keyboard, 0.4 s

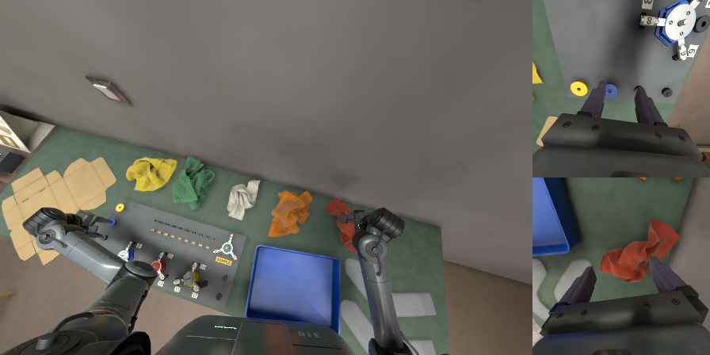R 338 725 62, 0 100 0, 7 0 100, 94. L -695 781 74, 1 100 -1, -38 0 -92, 51. Base. Camera 869, 0 93 36, 100 0 0

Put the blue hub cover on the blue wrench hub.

L> a20 f15 w28 q5
